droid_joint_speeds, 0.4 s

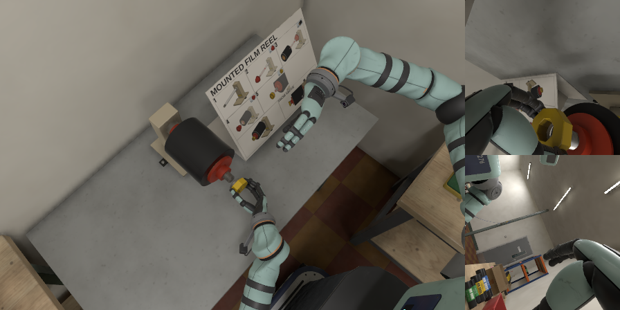R joints 59 67 -36 93 -40 76 66, 453 -146 447, 15 79 -60, -38 60 70, 81, tips 13 -13 102, 18 91 103, 3 92 104. L joints 34 11 -52 94 0 -51 -58, 517 -73 149, 100 -2 1, 1 82 57, 46, tips 12 -9 105, 18 -66 105, 4 -67 106. Torso joints 330. Base. Camera 307 124 1053, 30 -26 -92, -72 -69 -4

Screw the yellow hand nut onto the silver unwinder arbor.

[0.00, 0.00, 0.00, 0.00, 0.00, 0.00, 0.00, 0.00, 0.000, 0.000, 0.000, 0.000, 0.000, 0.000, 0.000, 0.000, 0.000, 0.06, 0.01, 0.00, -0.10, -0.02, 0.11, -0.01, 0.62, 0.000, 0.000, 0.000, 0.000, 0.000, 0.000, 0.000, 0.000, 0.000, 0.000, 0.000, 0.000, 0.000]
